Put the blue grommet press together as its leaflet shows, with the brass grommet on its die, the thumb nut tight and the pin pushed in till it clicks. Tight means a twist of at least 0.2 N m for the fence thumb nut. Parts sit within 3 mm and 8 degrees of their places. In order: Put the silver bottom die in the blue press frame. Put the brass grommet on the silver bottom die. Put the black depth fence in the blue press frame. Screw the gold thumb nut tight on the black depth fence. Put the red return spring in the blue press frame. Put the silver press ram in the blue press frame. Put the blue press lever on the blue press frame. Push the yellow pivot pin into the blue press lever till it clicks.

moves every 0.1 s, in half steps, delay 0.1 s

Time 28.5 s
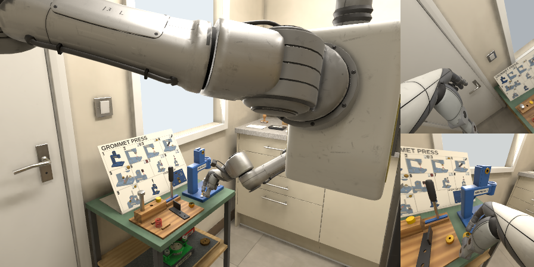C514 R505625489449586494486499599007t517535622i518567624m507548573r489545565e616574498 L428476422500600500578500437104t509510633i525388635m506387635r489387631e437479336

R565500582499482502500t500506498i501494498m500500498e582422541
R548506596500484500500t500506498e559426534
R534508602500486500500t500506498m500500499r500500499e540436528
R521510605502488501500e522448524
R512512605502490501500
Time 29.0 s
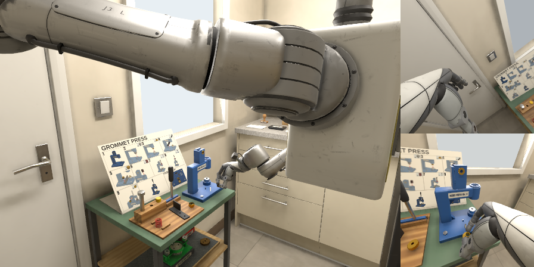C514 R521625509450586486470499595006t517535623i519567624m507548570r489546562e635555508 L428476422500600500578500437104t509510633i525388635m506387635r489387631e437479336

R501510606500490500500
R488506605500490500500
R465496588502490501500
R447488566502490501500e441488523
R445490527e440494518
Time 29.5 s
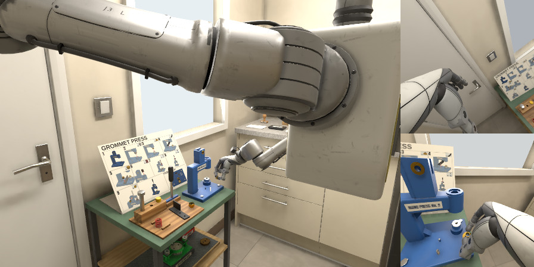C514 R519628536452585481461498592006t517535623i519567624m507548570r489546562e633548512 L428476423500600500578500437104t509510633i525388635m506387635r489387631e437479336

R452494499e451504510
R464502483
R472502485t500504499i501496498
R485502491t500503499m500500502r500500502
Rt500503498
